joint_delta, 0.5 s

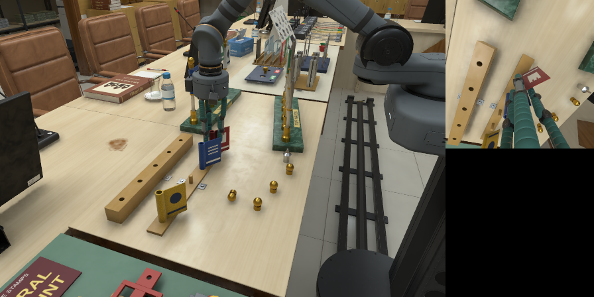R joints -19 11 49 91 -12 46 16, 620 105 77, 0 0 -100, -35 -94 1, 35. Torso joints 771. Base. Camera 295 873 535, 30 -80 -52, -94 -35 0

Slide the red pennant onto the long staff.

R500500500501500499500480
